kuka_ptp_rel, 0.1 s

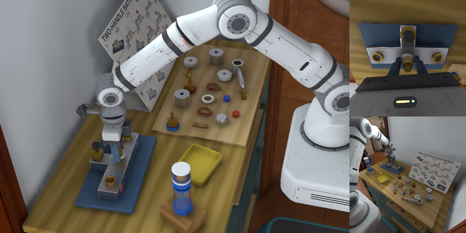R joints -24 42 84 0 53 13, 626 247 82, 1 0 -100, 18 -98 0, 38. Torso joints 492. Camera 106 1329 1230, 23 -72 -65, -96 -28 -3

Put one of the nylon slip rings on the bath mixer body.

PTP_REL {A1 0.00, A2 0.48, A3 0.05, A4 0.00, A5 -0.53, A6 0.00}
GRIP(28.5)
